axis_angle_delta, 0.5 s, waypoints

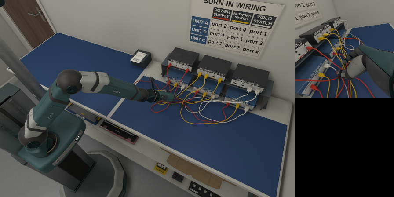R 472 599 964, -12 79 -60, 99 3 -16, 15, tips 15 26 124, 16 68 126, 6 43 74. Base. Camera 767 -45 1819, -37 50 -78, 87 49 -10

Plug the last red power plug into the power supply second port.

position: 1.2 -1.0 -3.4; rotation: 0.00 -0.93 0.36 10.4; gripper: 1.5; thumb: 0.0 -0.1 0.0; index: 0.0 0.1 0.0; middle: 0.0 0.0 -0.1
base: 0.0 0.0 0.0
